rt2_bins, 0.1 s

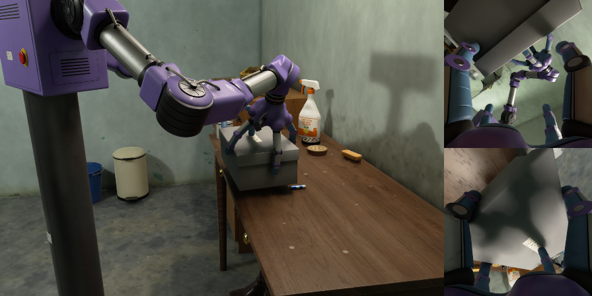R 491 -412 136, 12 37 -92, 39 84 38, 176, tips 0 -107 179, 115 -2 176, 1 89 181, -101 -4 179. L 556 -203 211, -56 -82 -14, 83 -54 -15, 195, tips 0 110 179, 111 0 178, 0 -110 179, -110 0 179. Camera -421 -1214 516, 65 70 -30, 73 -68 -2

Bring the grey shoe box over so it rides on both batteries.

0 135 124 128 128 128 126 44 128 128 128 128 128 128 128 128 128 128 128 128 133 125 128 124 122 133 0 128 128 128 128 128 128 128 128 128 128 128 128
